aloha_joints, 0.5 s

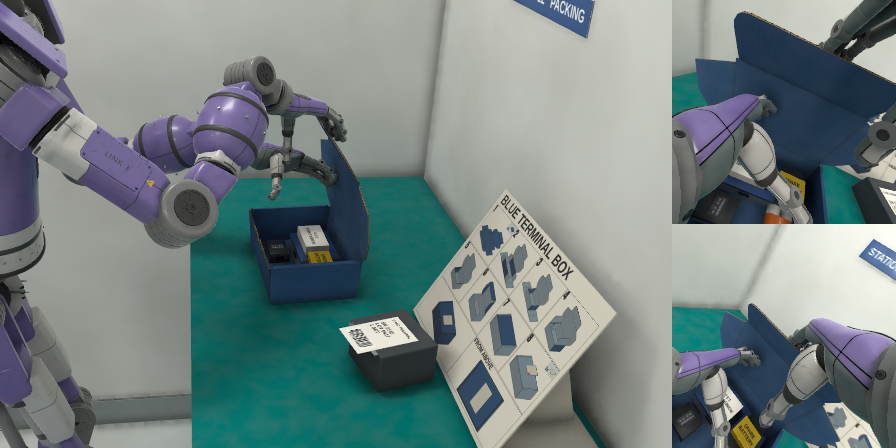R joints 56 15 -39 105 21 -82 29, 542 -4 1108, 25 9 -96, 91 33 27, 96, tips 15 -12 123, 21 108 123, 4 106 125, -13 107 122. L joints 27 11 -22 101 15 -50 70, 545 12 1002, 33 -75 -57, -92 -40 0, 96, tips 15 35 107, 21 -126 110, 4 -129 109, -12 -129 106. Torso joints 530. Base. Camera 97 -1344 1646, 32 84 -45, 94 -33 6
[0.471, 0.186, -0.393, 1.767, 0.266, -0.867, 1.215, 1.00, 0.015, 0.035, 0.107, 0.021, -0.126, 0.110, 0.004, -0.129, 0.109, -0.012, -0.129, 0.106, 0.983, 0.270, -0.689, 1.839, 0.365, -1.427, 0.500, 1.00, 0.015, -0.012, 0.123, 0.021, 0.108, 0.123, 0.004, 0.106, 0.125, -0.013, 0.107, 0.122, 0.530, 0.000, 0.000, 0.000]

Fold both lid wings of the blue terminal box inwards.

[0.479, 0.191, -0.393, 1.760, 0.278, -0.865, 1.209, 1.00, 0.015, 0.035, 0.107, 0.024, -0.137, 0.102, 0.004, -0.129, 0.109, -0.012, -0.129, 0.106, 0.947, 0.281, -0.699, 1.902, 0.347, -1.452, 0.520, 1.00, 0.015, -0.012, 0.123, 0.022, 0.100, 0.126, 0.004, 0.106, 0.125, -0.013, 0.107, 0.122, 0.530, 0.000, 0.000, 0.000]
